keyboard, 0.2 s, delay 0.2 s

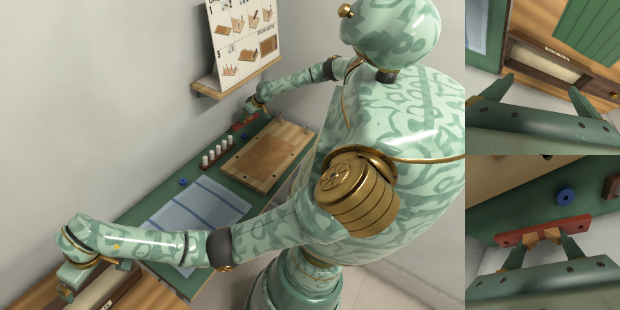R 116 808 1181, -33 89 31, -67 1 -74, 65. L -302 702 330, -23 97 10, -38 1 -92, 110. Base. Camera 882, 4 67 74, 100 -6 0

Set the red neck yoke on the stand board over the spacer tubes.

R> d25 r10 s8 e8 x10
